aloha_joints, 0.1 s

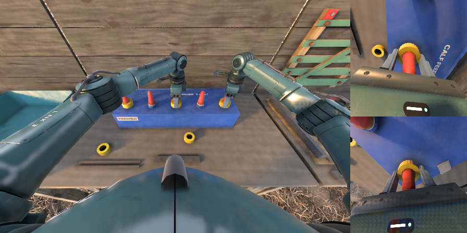R joints 71 34 -64 66 70 -97 139, 581 -266 152, 0 1 -100, 93 -38 0, 54. L joints 82 -3 -83 44 79 -90 -48, 579 -8 152, 1 1 -100, 100 -8 1, 54. Torso joints 430. Base. Head 0 48. Camera 108 0 556, 67 0 -74, 0 -100 0
[1.438, -0.050, -1.449, 0.763, 1.376, -1.564, -0.842, 0.49, 1.244, 0.594, -1.108, 1.153, 1.219, -1.694, 2.433, 0.49, 0.430, 0.000, 0.000, 0.000, -0.001, 0.835]

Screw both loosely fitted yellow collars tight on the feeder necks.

[1.439, -0.049, -1.452, 0.766, 1.373, -1.569, -0.902, 0.42, 1.241, 0.595, -1.103, 1.154, 1.215, -1.696, 2.474, 0.42, 0.430, 0.000, 0.000, 0.000, 0.000, 0.833]
